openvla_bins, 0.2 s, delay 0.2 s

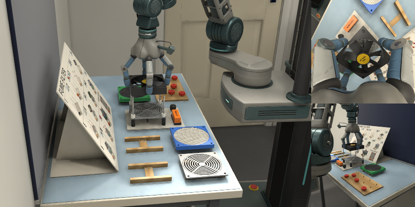R -29 -75 1404, -1 90 44, -99 4 -11, 114, tips 0 -66 157, 67 0 157, 0 67 157, -66 0 157. Base. Camera 696, 1 -90 -44

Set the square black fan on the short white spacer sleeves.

128 132 129 128 128 128 158 128 128 128 128 128 128 128 128 128 128 128 128 128 128 128
